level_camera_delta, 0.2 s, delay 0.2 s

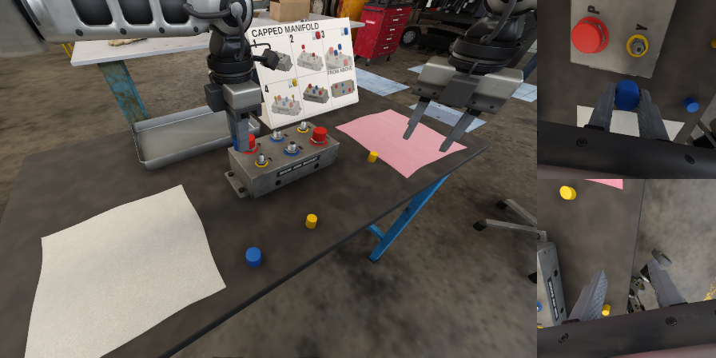R 291 215 323, 0 100 0, 77 0 -64, 50. L -58 241 350, 0 100 -1, 50 -1 -87, 26. Base. Head 0 45. Camera 383, 0 71 71, 100 0 0

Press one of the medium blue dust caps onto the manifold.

R500500500500500500500 L590502549501500500474
